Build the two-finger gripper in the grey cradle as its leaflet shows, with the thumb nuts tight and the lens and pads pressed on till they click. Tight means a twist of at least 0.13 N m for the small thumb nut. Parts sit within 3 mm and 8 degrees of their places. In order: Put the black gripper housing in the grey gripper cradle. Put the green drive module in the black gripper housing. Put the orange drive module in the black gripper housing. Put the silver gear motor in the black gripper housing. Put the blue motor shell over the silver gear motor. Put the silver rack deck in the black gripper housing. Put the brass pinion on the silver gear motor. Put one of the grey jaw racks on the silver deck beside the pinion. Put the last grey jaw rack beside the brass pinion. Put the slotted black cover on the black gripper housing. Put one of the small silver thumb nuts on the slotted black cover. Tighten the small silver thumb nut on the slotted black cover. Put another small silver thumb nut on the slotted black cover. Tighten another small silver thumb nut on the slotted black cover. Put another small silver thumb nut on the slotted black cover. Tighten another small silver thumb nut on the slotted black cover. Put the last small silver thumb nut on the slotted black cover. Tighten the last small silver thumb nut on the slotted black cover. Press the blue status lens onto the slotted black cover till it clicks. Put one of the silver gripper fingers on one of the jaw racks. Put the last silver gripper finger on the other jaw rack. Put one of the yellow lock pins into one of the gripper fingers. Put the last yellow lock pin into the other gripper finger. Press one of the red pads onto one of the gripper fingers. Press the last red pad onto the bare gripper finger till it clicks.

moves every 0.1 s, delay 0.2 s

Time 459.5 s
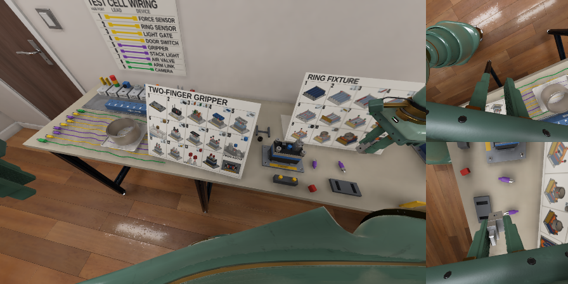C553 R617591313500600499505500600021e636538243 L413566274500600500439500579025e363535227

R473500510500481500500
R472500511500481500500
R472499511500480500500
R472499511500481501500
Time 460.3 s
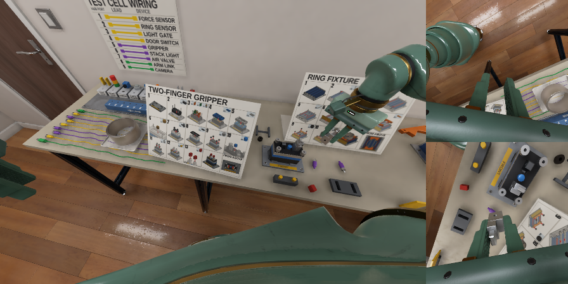C553 R593590323500600499449500586021e634537263 L413566274500600500439500579025e363535227

R473500510500481501500
R473500510500481500500e490497526
R476503509500481500500e489495524
R479507508501481500500e490498519
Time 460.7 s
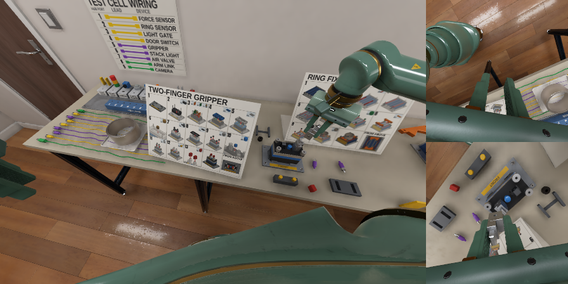C553 R581591327500600500426500567021e630537274 L413566274500600500439500579025e363535226

R484512506501481500500
R488516504500481501500
R493519502500482501500
R496520501500484500500
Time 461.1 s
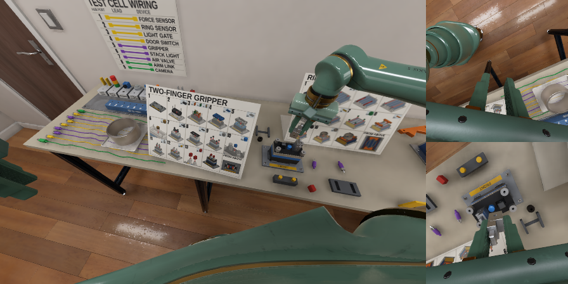C553 R571594331500600500410500543021e626537283 L413567274500600500439500579025e363535226

R499513500500490500500
R500504500
hold
hold
